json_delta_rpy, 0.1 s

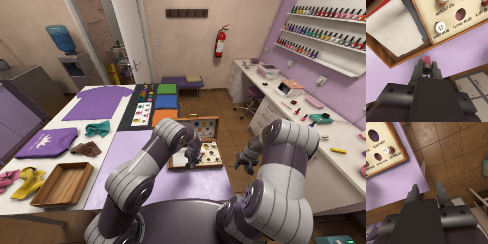R 318 -364 968, 0 -1 -100, -20 -98 1, 45. L 380 -88 927, 0 1 -100, -61 -79 -1, 23. Base. Camera 23 -7 1661, 70 -4 -71, -6 -100 0

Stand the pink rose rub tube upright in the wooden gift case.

{"right": {"position": {"x": 0.0, "y": -0.3, "z": -0.1}}, "left": {"position": {"x": 2.1, "y": -16.8, "z": -0.3}, "rotation": {"roll": -0.1, "pitch": 0.0, "yaw": -0.6}, "grip": 0.19}}
